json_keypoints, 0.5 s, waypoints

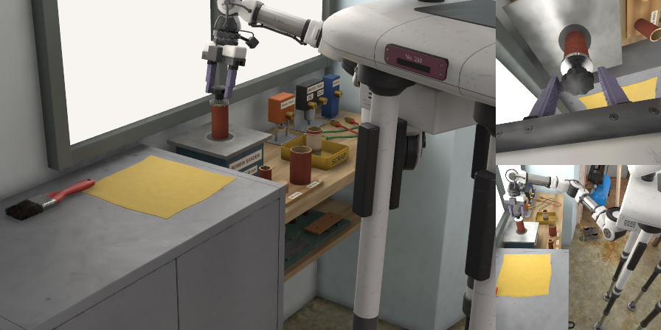R 811 71 251, -6 21 -97, -96 -26 1, 56. Base. Camera -844 1050 815, 78 -50 -37, -54 -84 0
{"arm": {"points": [818.8, 45.8, 368.4, 848.1, 81.3, 251.2, 774.3, 61.3, 251.7]}, "base": [0.0, 0.0, 0.000]}

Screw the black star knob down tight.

{"arm": {"points": [811.9, 70.9, 373.9, 848.0, 79.7, 253.6, 774.2, 59.8, 254.3]}, "base": [-0.1, 0.0, 0.000]}
